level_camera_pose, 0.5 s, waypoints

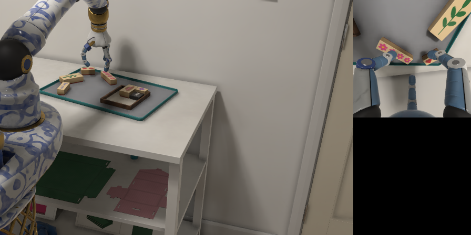R -256 709 1882, -1 98 18, -64 -15 76, 75, tips 0 -45 147, 40 23 146, -39 23 147. Base. Camera 1562, 3 44 90, 100 -7 0
R436677721499598518436485576075t500500500i500500500m500500500 B500500500

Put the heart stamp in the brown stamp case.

R422680735492595529404485524076t500501500
